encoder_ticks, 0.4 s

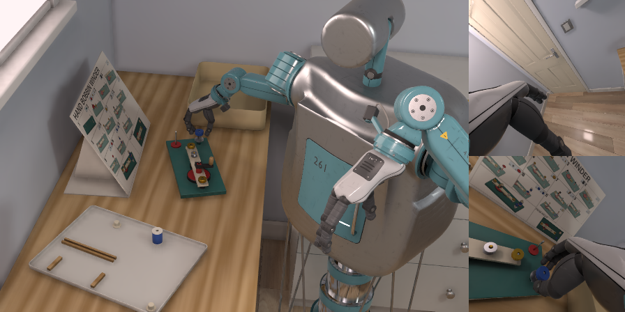R joints -48 11 75 98 59 -53 -9, -14 -671 66, -1 0 -100, 52 -85 -1, 34, tips 15 23 124, 24 72 126, 6 71 125. L joints 106 56 -51 116 84 -111 54, 425 267 504, 0 0 -100, -100 0 0, 96, tips 15 12 123, 21 -106 124, 4 -106 125. Torso joints 343. Base. Camera 1133 766 1188, -56 -62 -55, -76 65 5
1505,2179,2898,3158,2716,1450,1947,34,15,23,124,24,72,126,6,71,125,3260,2680,1463,3363,2999,787,2663,96,15,12,123,21,-106,124,4,-106,125,343,0,0,2048

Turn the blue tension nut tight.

1473,2318,2909,2890,3133,1287,1246,30,15,26,124,24,68,125,7,68,125,3258,2680,1462,3364,2998,788,2663,96,15,12,123,21,-106,124,4,-106,125,344,0,0,2048
